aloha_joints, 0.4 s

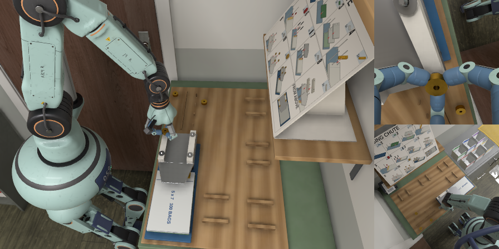R joints -16 5 138 -5 29 -112, 285 86 96, 0 0 -100, -67 75 0, 18, tips 0 -17 132, 15 8 132, -14 9 132. Torso joints 271. Base. Camera 482 -574 932, -12 64 -76, 99 10 -6
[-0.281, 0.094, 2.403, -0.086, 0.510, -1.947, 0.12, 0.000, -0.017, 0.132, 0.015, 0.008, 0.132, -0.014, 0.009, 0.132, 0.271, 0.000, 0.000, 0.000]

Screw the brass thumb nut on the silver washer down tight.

[-0.282, 0.093, 2.401, -0.084, 0.515, -1.050, 0.02, 0.000, -0.006, 0.124, -0.001, -0.001, 0.120, 0.002, -0.001, 0.120, 0.271, 0.000, 0.000, 0.000]
